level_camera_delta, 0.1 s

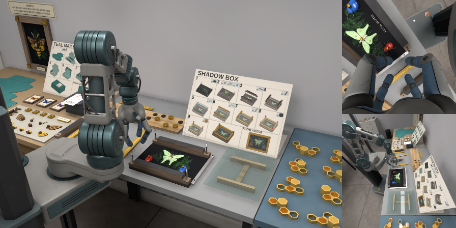R -174 741 1156, 1 100 0, -92 1 40, 51, tips 0 -35 157, 35 0 157, 0 35 157, -35 0 157. Base. Camera 846, -2 48 88, 100 4 0

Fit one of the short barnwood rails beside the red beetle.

R454500550501534501499t500500500i500500500m500500500r500500500 B500500500
